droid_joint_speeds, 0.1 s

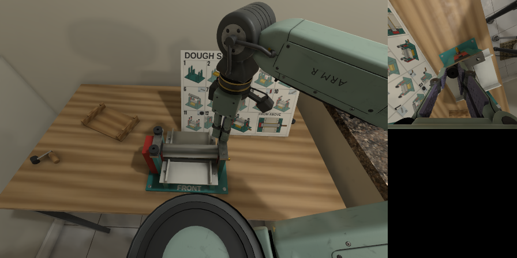R joints 90 112 -62 133 -55 93 167, 511 -70 982, 0 0 -100, -89 45 0, 24. Torso joints 617. Base. Head 2 52. Camera 231 2 1340, 62 2 -79, 3 -100 0

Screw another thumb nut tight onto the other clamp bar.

[-0.05, -0.09, 0.06, -0.02, -0.02, 0.11, 0.15, 0.68, -0.015, 0.000, 0.000, 0.00, 0.00, 0.00]
